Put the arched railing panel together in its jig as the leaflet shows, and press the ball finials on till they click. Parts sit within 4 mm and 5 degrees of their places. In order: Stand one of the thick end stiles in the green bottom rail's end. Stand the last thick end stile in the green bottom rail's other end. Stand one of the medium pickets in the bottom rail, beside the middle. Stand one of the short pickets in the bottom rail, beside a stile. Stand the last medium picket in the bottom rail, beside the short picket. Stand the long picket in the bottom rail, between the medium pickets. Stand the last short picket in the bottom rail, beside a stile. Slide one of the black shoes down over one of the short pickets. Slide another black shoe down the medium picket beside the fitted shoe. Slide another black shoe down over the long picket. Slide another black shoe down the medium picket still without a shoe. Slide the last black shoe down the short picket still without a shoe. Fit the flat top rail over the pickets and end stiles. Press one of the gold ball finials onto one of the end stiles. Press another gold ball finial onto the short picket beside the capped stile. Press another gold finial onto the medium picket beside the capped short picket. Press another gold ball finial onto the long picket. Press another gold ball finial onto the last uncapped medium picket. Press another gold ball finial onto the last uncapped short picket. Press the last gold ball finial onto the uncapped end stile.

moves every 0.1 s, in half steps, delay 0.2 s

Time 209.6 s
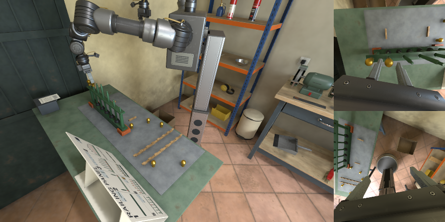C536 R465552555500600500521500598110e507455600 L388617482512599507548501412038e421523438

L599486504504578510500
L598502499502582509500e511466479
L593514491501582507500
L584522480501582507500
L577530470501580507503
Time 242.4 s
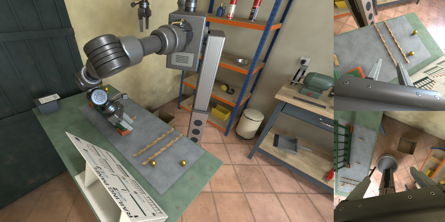C536 R465552555500600500521500598110e506455600 L466636396559580506511500401042e460538365

L575548421500532494500e528530483
L576542420499530493500e538532480
L573540425499528493500e535532482
L562540435499522493500e531530486
L544538456500516497500
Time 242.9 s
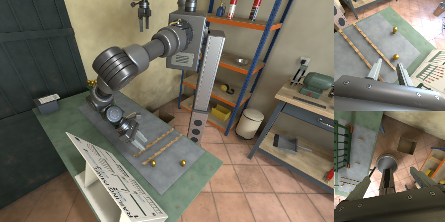C536 R465552555500600500521500598110e506455600 L484648377563577490485499401042e466545361

L527536476500508497500
L512528492e498520504
L503516500
hold
hold
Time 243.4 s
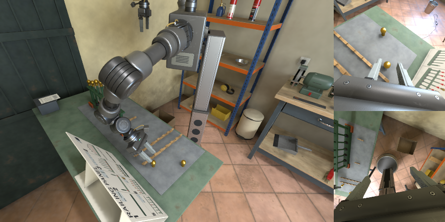C536 R465552555500600500521500598110e506455600 L493657369564575484476500403042e469551360

hold
L503512500
L506524500
L508536501
L510540499e495530510
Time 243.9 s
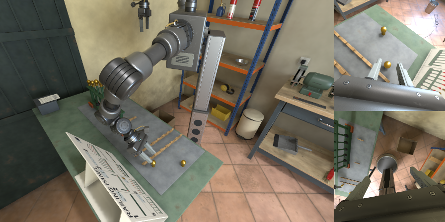C536 R465552555500600500521500598110e507455600 L493659369564575484476500403042e469552361

L510540499e499530508
L509536498
L506528498
L504520499
L503510500
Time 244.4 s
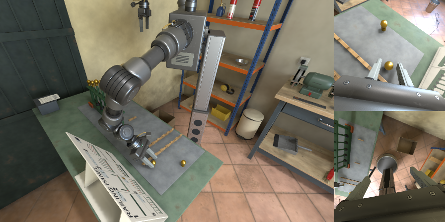C536 R465552555500600500521500598110e506455600 L495668368564575484476500403042e468559363

hold
hold
L500500500498500501460
L500500500498500501460
L500500500500500500460
L501498502500500500464
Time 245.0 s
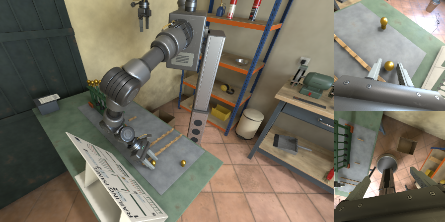C536 R465552555500600500521500598110e506455600 L496670368564575484476500403042e467561364

hold
hold
L500500500
hold
hold
L496482501
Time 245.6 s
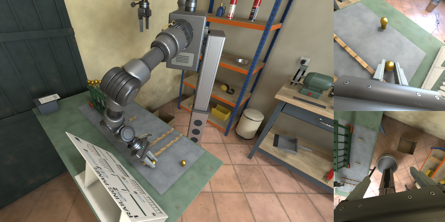C536 R465552555500600500521500598110e506455600 L496670368564575484476500403024e467561364

L488460505
L476434515501496502500
L467422529500490503500
L450426552500480506500
L437438571500472506500
L431446582500468506500
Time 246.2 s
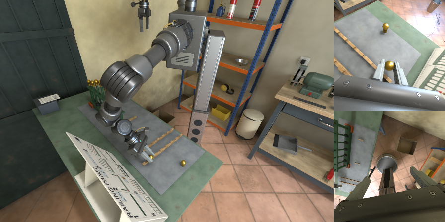C536 R465552555500600500521500598110e506455600 L491659371563576486478499402024e470554360

L431446585501466507500
L432440583501466507500e481472506
L434432579501464504500e478458508
L438424575501464502500e478458508
L441420573501466502500e484460506
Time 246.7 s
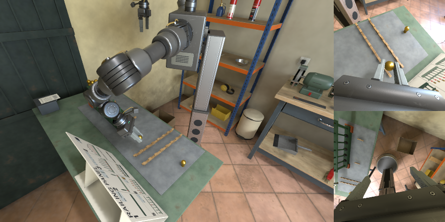C536 R465552555500600500521500598110e506455600 L475645389560580501504499400024e468548360

L443420571503466500500e488464505
L443418571503466500500e488458508
L443422571503466497500
L440426574503466497500
L435436581505464496500
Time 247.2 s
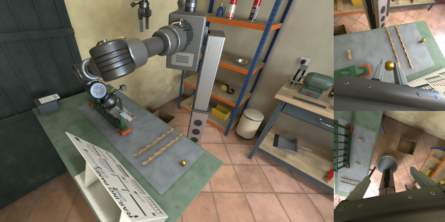C536 R465552555500600500521500598110e506455600 L461625407555581519533500406024e464538362

L429446586506464495500
L426464589506466492500
L425482590506466492500
L431502582505470493500
L445516567503476495500e461510531
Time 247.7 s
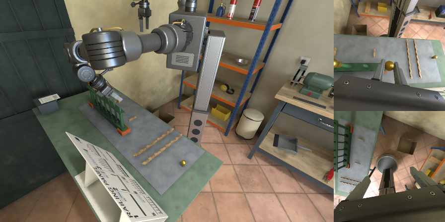C536 R465552555500600500521500598110e507455600 L444611427550579537559501419024e457533367

L466526540503484497500e476510521
Re500500500 L488532516
L498524501
hold
L500500497500500500500
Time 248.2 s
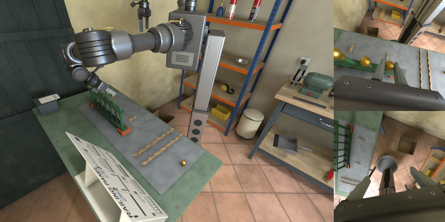C536 R465552555500600500521500598110e506454600 L433614441546575547572500430024e449536374

hold
hold
L500504503
L501508502
L500510500
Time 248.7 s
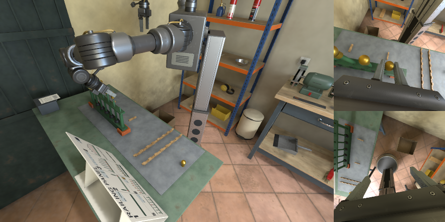C536 R465552555500600500521500598110e507455600 L433616440546575548572500431024e449537374

L500512500
L500512500
L500512500
L500512500
L500512500
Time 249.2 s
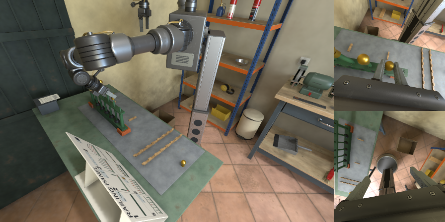C536 R465552555500600500521500598110e507455600 L433618440546575547572500431024e448538375

L500514500
L500520500
L500524497
L500528497
L499520498
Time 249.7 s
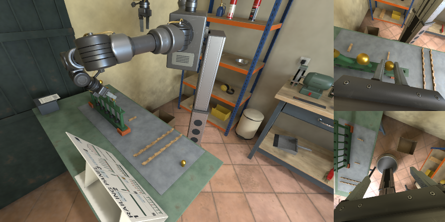C536 R465552556500600500521500598110e506455600 L433620441546575548572501431024e448539375

L500500500500500500500
L502500499498500501500
hold
hold
hold
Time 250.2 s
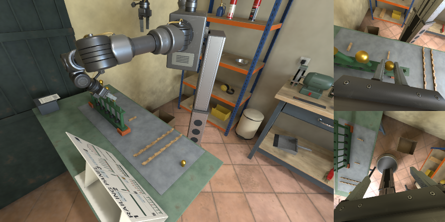C536 R465552555500600500521500598110e507455600 L433621441545575548572501431024e448540375

hold
hold
hold
L500490500499500498500
L500478500
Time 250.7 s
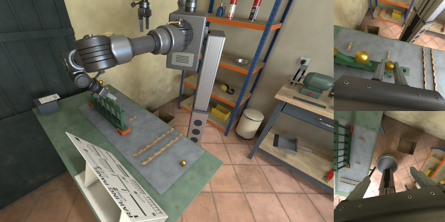C536 R465552555500600500521500598110e507455600 L433621440545575548572501431024e448539375

L501470502
L504474502
L504484502
L500492500
L497496500
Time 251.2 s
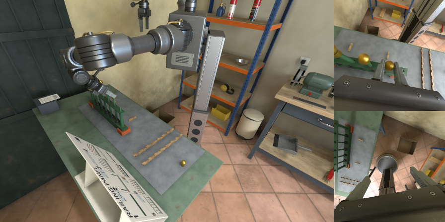C536 R465552555500600500521500598110e507455600 L433617440546576547572500431024e449538374

hold
hold
hold
hold
hold
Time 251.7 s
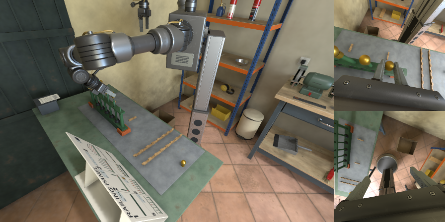C536 R465552555500600500521500598110e507455600 L433616440546575547572500431024e449537374

hold
L500488500498500501500
L500474500494500505500
L500472500488500513500
L503480500482500519500
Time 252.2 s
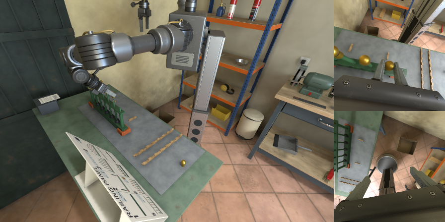C536 R465552555500600500521500598110e507455600 L433615440546575547572500431024e449537374

L501496502480500520500
L500510500482500519500
L499524498488500511500
L499530498494500505500
L499522498
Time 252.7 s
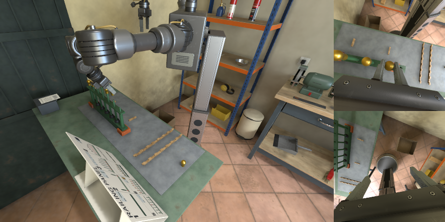C536 R465552555500600500521500598110e506455600 L433612440534587536572500431024e450533373

L500510500
hold
hold
hold
hold
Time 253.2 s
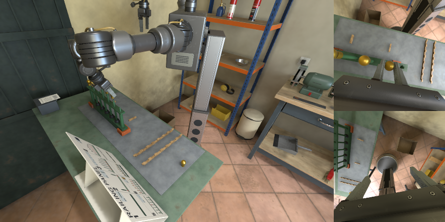C536 R465552555500600500521500598110e507455600 L432616440532588534572500431024e450535373

hold
L500504500
L503508500
L503512500
L501512502
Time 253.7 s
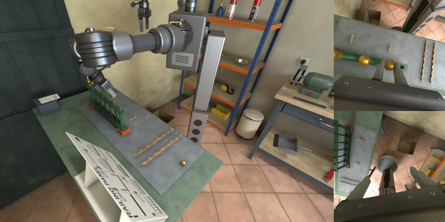C536 R465552555500600500521500598110e507455600 L433617440532588534572500431024e450535373

L500512500
L500512500
L500512500
L501512502
L501512502
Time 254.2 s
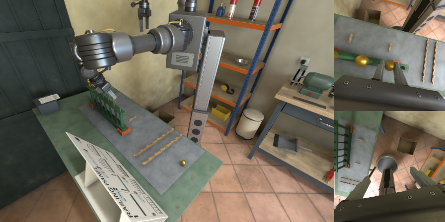C536 R465552555500600500521500598110e507455600 L433620440532588534572500431024e449536374

L500512500
L500512500
L500512500
L500514500
L502518499e495498504
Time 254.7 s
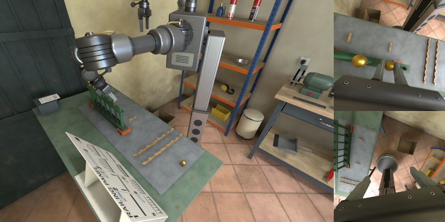C536 R465552555500600500521500598110e507455600 L433623441532588534572500431024e449538374

L502522499e495502504
L500526497
L497502497500500500500
hold
hold
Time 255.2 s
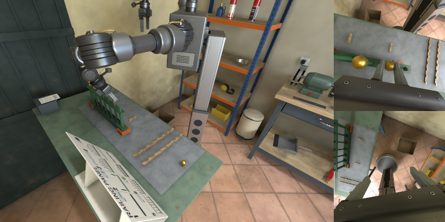C536 R466552556500600500521500598110e506455600 L433623441532588535572501431025e448537375

hold
hold
hold
L503500500499500498500
hold
